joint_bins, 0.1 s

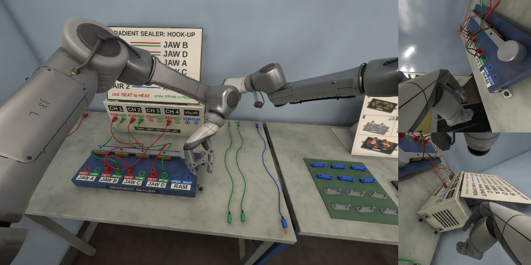R joints 96 55 -115 85 5 5 65, 799 -127 198, 54 2 -84, 26 95 19, 15, tips 15 28 134, 17 73 135, 7 47 80, -11 43 71. L joints 106 21 -115 76 -38 101 -32, 449 -12 152, -58 -21 -79, 27 -96 5, 15, tips 15 -29 134, 17 -72 135, 7 -47 80, -11 -44 71. Torso joints 737. Base. Head 0 41. Camera 142 -2 583, 75 0 -66, 0 -100 0

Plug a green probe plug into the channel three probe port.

122 123 127 118 125 130 121 38 128 128 128 128 128 128 128 128 128 128 128 128 127 114 129 124 124 130 125 35 128 128 128 128 128 128 128 128 128 128 128 128 128 128 128 128 128 128
